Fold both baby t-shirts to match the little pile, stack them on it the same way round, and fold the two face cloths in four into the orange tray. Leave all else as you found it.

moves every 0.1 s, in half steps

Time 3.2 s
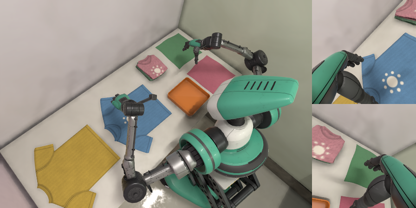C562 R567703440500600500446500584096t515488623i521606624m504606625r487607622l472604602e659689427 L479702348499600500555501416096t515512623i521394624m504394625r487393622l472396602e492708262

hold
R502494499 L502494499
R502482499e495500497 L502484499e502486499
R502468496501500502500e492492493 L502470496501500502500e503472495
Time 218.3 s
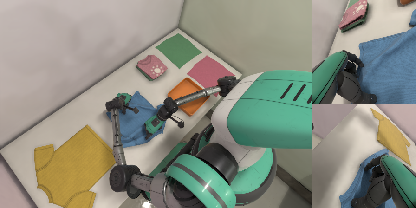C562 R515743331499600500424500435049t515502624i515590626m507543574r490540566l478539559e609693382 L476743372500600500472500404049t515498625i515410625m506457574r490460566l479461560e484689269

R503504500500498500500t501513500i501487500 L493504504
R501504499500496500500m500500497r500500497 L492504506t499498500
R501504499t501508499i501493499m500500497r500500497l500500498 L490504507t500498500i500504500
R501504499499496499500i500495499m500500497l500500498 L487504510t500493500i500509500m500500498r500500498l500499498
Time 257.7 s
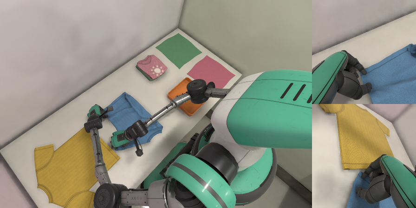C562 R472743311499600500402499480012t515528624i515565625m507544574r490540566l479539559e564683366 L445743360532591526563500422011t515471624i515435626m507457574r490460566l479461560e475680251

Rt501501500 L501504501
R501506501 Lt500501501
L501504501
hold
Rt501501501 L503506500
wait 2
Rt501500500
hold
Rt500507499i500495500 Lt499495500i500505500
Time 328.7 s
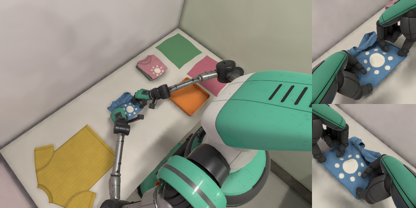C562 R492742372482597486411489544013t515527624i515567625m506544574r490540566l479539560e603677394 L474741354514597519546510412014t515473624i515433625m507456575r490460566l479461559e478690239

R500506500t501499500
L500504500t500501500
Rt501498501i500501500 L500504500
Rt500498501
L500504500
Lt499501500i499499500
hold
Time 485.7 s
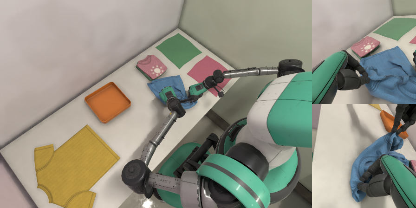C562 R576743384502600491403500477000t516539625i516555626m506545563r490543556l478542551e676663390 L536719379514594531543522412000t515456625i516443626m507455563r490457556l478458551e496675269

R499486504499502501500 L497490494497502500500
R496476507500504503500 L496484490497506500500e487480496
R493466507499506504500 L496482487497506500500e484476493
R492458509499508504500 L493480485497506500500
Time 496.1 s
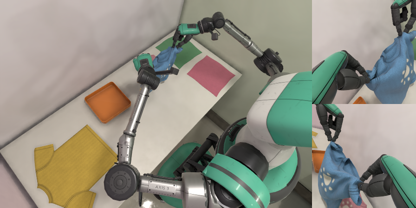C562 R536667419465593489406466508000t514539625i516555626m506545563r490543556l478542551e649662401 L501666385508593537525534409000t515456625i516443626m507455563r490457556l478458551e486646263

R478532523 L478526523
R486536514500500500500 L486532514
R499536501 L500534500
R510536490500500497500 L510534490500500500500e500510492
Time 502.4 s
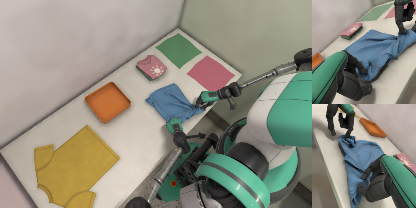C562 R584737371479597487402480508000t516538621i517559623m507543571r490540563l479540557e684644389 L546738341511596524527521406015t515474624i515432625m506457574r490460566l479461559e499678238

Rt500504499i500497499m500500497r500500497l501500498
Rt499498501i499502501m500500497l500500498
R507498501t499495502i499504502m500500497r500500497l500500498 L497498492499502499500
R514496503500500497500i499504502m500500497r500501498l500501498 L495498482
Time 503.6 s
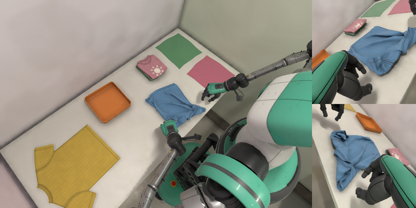C562 R593728380485598490401487510015t515526624i515568625m506543572r490541565l478540558e683625388 L537729334512598517526513404015t515474624i515432625m506457574r490460566l479461559e496668230

R506468531503502494500m500500502r500500502l501500501 L473464505493500502500
R501472528501502496500 L476468508494500500500
R496476527500504497500 L478474512496500501500e487480510
R492476528500506497500l500500501 L476476513497498503500
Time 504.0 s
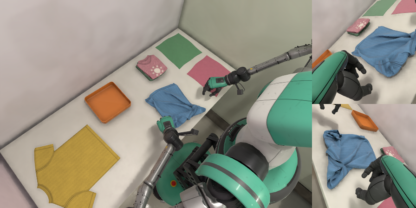C562 R593723386488599491401489512015t515525624i515568625m506543574r490540566l479539559e681617387 L532723335511599513526510404015t515474624i515432625m506457574r490460566l479461559e493663231

R489478528500506497500 L476478516
R486478531500506497500 L473478519497498500500
R482480536 L474480522497498500500
R478480537500504500500 L472480523499498501500
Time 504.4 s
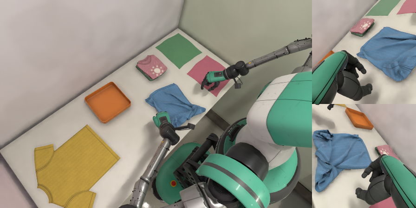C562 R590719393490599491402491516015t515525624i515568625m506543574r490541566l479539560e676612388 L527718339510599512528508404015t515474624i515432625m506457574r490460566l479461559e492661233

R475482537500506500500 L471482525499498501500
R472482537500506497500 L469484526499498501500
R471484536500506497500 L472486526499498501500
R471486530 L474488525499498501500
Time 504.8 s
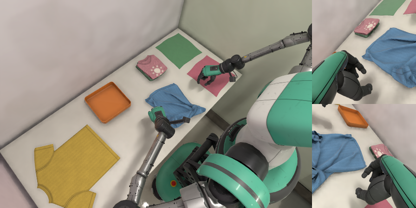C562 R585716401491599491402493520015t515525624i515568625m506543574r490541566l479539560e669608391 L521715344509599511529508405015t515474624i515432625m506457574r490460566l479461559e490660236

R476490524500504500500 L479490522
R482492519 L485494516499498501500
R490496510 L492496509
R496498504 L497498503
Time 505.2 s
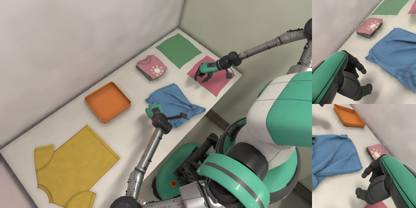C562 R581715404491599491402493521015t515525624i515568625m506543574r490541566l479539560e665606393 L518714347508599510530507405015t515474624i515432625m506457574r490460566l479461559e490659239

hold
hold
R492500503t500502500i500498500 L499502510500498500500t500499500i500502500
R477502506501502499500t500503500i500496499 L496502521499496499500t500498500i500503500
R465504511500502497500t500508499i501491498m500500498r500500498l500500498 L494504535497492500500t501490498i502510498m500500498r500500498l500499498
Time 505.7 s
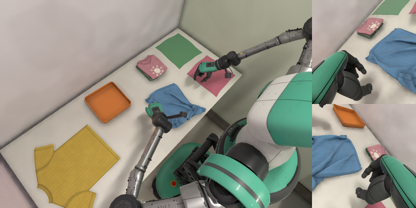C562 R579715404491599492403493522013t515527624i515567625m506543574r490541566l479539560e663607394 L518715348508599510531507405013t515473624i515433625m506457574r490460566l479461559e489660241

R455506512500502497500t500501500i500498500m500500501r499500500l500499500 L491506544497490500500t500501500i500501500m500499500r499500500l501500500e497510547
R448510514500502497500t501504499i501495499m500500499r500500499l500500499 L490512548499486501500t500494499i500507499m500500499r500500499l500500499e500512552
R446514512500502497500t500497501i500504501m500500502r500500501l500500501 L491514550500486500500t500503501i499497501m500500501r500500501l500500501
R448516511500502497500 L491518550499486499500t500497500i500503499
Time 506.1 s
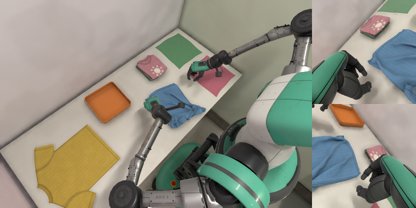C562 R570717407494599491403496523007t516531624i516562624m506543573r490540565l478539559e651607398 L515717358508599509539505408006t515469623i516439625m507457573r490460565l479461559e489663252

R449516509501504496500i499504501 L490520548497486500500t500503501i500496501
R451518508501504496500 L491520547497484500500
R453520508500502497500 L491522547499484501500
R458524506 L491524544500486500500
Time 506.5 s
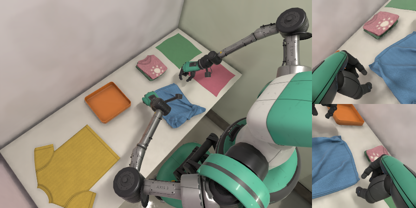C562 R560721409497600492403499525012t515528625i515566625m506543575r490540566l478539559e638608400 L513721368508599508549503413010t515471624i516436626m507457574r490460566l478461559e491667262

R459526505 L492526543499486499500
R463532503 L492532540497486500500
R465534505 L494536538497486500500
R470536502 L494538535499486499500
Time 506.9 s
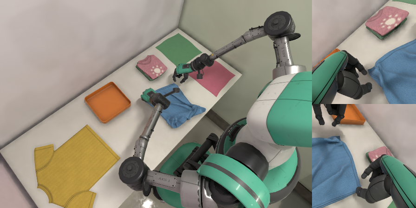C562 R552727410497600491403499525012t515528625i515566625m506543575r490540566l478539559e630615403 L511728376508599506557501418010t515471624i516435626m507457574r490460566l478461559e495671271

R473534502 L495534531500488500500e518510534
R480530500 L496528524500490500500
R486522500 L497520517500494500500
R493512499500500500500 L499512507500496500500
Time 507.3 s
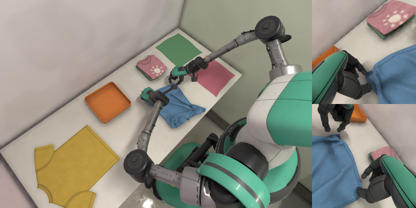C562 R548734410497600492403499525012t515528625i515566625m506543575r490540566l478539559e626621404 L510734381508599506563500422010t515471624i516435626m507457574r490460566l478461559e498673277

hold
hold
hold
hold
hold
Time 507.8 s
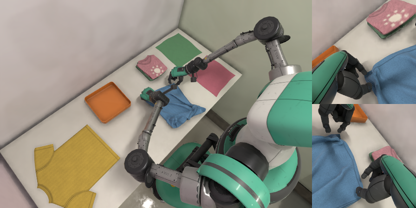C562 R547734410497600492403499525012t515528625i515566625m506543575r490540566l478539559e625621404 L510735382508599507563500423010t515471624i516435626m507457574r490460566l478461559e498673278

hold
hold
Re506508503
hold
Re513510504
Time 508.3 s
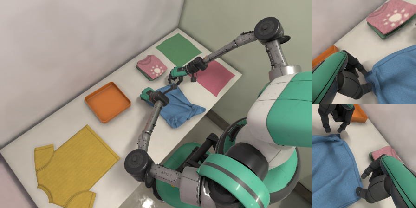C562 R547734410497600492403500525012t515528625i515566625m506543575r490540566l478539559e626622404 L510735382508599507563500423010t515471624i516435626m507457574r490460566l478461559e498674278

hold
Re519514507
hold
hold
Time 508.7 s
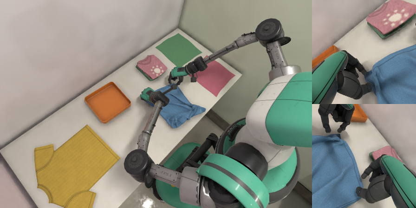C562 R548734410498600491403500525012t515528625i515566625m506543575r490540566l478539559e629625405 L510735382508599507563500423010t515471624i516435626m507457574r490460566l478461559e498674278

hold
hold
R500482500 L500500500
R500466500
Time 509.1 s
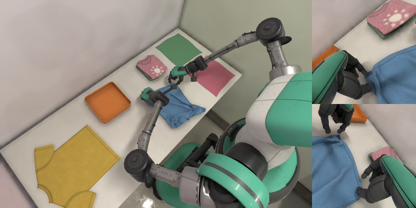C562 R547732410497600492403500525012t515528625i515566625m506543575r490540566l478539559e629623405 L510735382508599507563500423010t515471624i516435626m507457574r490460566l478461559e498674278

R501456501
R503458500
R501456501
R500456500
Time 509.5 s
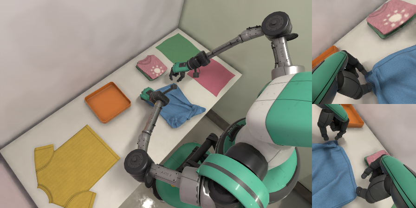C562 R548723410497600491403499525012t515528625i515566625m506543575r490540566l478539559e628614402 L510735382508599507563500423010t515471624i516435626m507457574r490460566l478461559e498674278

R501456501
R501460501
R500474500
R500490500
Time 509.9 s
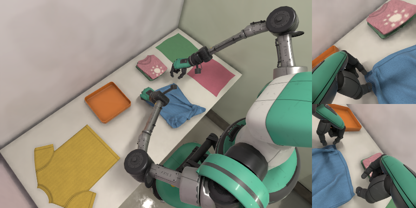C562 R548717410497600491403500525012t515528625i515566625m506543575r490540566l478539559e627606398 L510735382508599507563500423010t515471624i516435626m507457574r490460566l478461559e498674278

hold
hold
R501498501
R506496506501504501500
R513490515501508501500
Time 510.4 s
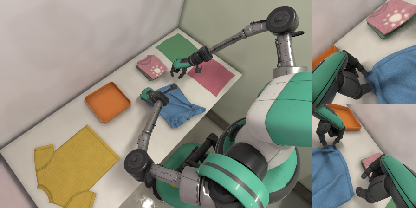C562 R548717411497600492403499526012t515528625i515566625m506543575r490540566l478539559e627605398 L510735382508599507563500423010t515471624i516435626m507457574r490460566l478461559e498674278

R525484526499512504500
R533476538497516506500
R543472544497522509500
R550470549496526510500
